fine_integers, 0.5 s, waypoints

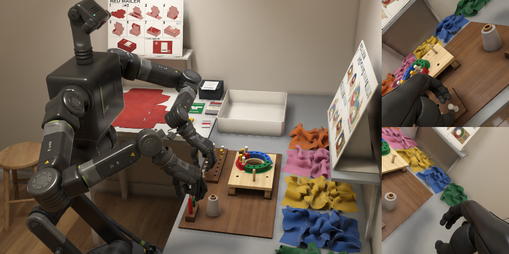R 456 -351 210, 0 0 -100, 98 18 0, 30, tips 15 24 124, 23 69 126, 6 69 125, -10 40 66, -21 39 59. L 410 32 68, 0 0 -100, -99 13 0, 21, tips 15 -29 124, 23 -65 125, 7 -65 125, -10 -40 66, -22 -39 60. Base. Camera 767 -1459 1039, -23 86 -46, 97 23 -5
45602,-35110,20982,20066,24145,-13,2970,1482,2446,12418,2341,6890,12563,629,6943,12542,-981,3987,6601,-2108,3877,5933,40980,3188,6799,-20666,23649,36,2141,1526,-2864,12402,2337,-6530,12514,657,-6480,12461,-1020,-4032,6592,-2175,-3863,5961,0,0,0

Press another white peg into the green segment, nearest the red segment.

45628,-35115,20982,20069,24148,-17,2933,1496,2435,12420,2339,6894,12561,624,6875,12540,-986,3977,6598,-2159,3880,5937,41043,3074,5438,-20656,23657,26,1283,1526,-3313,12380,2337,-6077,12513,656,-6017,12481,-970,-4032,6638,-2120,-3913,5932,-3,-10,-2
